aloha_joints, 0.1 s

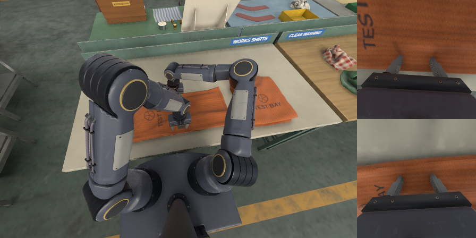R joints 13 66 49 82 -68 73 -125, 535 -71 18, 0 1 -100, 0 -100 -1, 70. L joints -54 52 -13 108 -7 36 50, 333 -71 18, 0 0 -100, -1 -100 0, 70. Torso joints 476. Base. Camera 37 -13 671, 47 -8 -88, -18 -98 0
[-0.940, 0.908, -0.223, 1.879, -0.119, 0.620, 0.878, 0.64, 0.235, 1.149, 0.855, 1.437, -1.194, 1.271, -2.180, 0.64, 0.476, 0.000, 0.000, 0.000]

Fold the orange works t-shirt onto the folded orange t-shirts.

[-0.937, 0.914, -0.223, 1.881, -0.119, 0.612, 0.877, 0.64, 0.235, 1.156, 0.850, 1.435, -1.198, 1.265, -2.178, 0.64, 0.476, 0.000, 0.000, 0.000]
